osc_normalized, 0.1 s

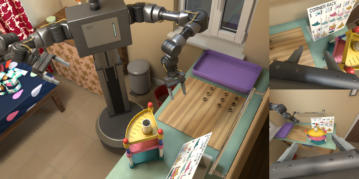R 488 -247 671, 42 74 -53, 87 -49 0, 110. L 572 317 365, 52 6 -85, 11 -99 0, 68. Base. Camera 1391 -64 1444, -66 11 -75, 27 96 -10

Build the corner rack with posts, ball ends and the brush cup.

done
